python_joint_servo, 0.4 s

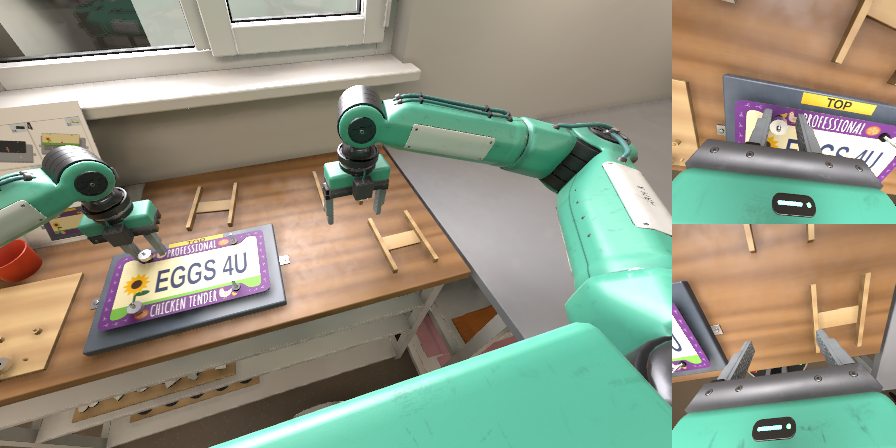R joints 83 43 -76 118 89 -100 74, 499 -167 117, 1 0 -100, 0 -100 0, 92. L joints 79 52 -81 106 83 -92 53, 572 268 49, 1 0 -100, 0 -100 0, 36. Torso joints 514. Base. Head -16 48. Camera 130 -21 523, 64 -19 -75, -28 -96 0
right.servo_j([1.448, 0.756, -1.332, 2.053, 1.553, -1.750, 1.286])
right.gripper.move(0.092)
left.servo_j([1.383, 0.904, -1.417, 1.842, 1.452, -1.600, 0.931])
left.gripper.move(0.036)
torso.move(0.514)
base.move(0.000, 0.000, 0.000)
head.move(-0.281, 0.839)

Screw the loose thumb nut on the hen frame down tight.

right.servo_j([1.449, 0.758, -1.331, 2.058, 1.553, -1.750, 1.290])
left.servo_j([1.385, 0.843, -1.413, 1.838, 1.445, -1.611, 0.984])
head.move(-0.282, 0.838)
